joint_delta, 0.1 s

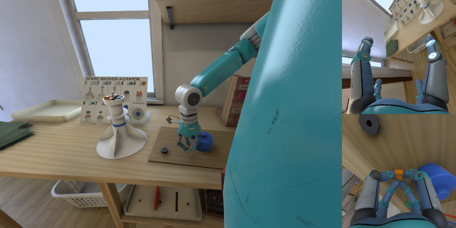R joints 34 84 -76 122 -117 62 8, 259 -417 49, -8 -6 -100, -69 -72 10, 16, tips 0 -18 122, 17 0 122, 0 11 119, -8 0 118. L joints 0 100 22 143 -94 37 -69, 382 254 457, 70 -53 -48, -66 -73 -15, 126, tips 0 73 123, 73 0 123, 0 -73 123, -73 0 123. Torso joints 544. Base. Head -57 26. Camera 126 -77 370, 50 -75 -43, -83 -55 0

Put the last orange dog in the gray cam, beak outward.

R500499500501500501501499t500504498i494500498m500502501r498500501 B500500500
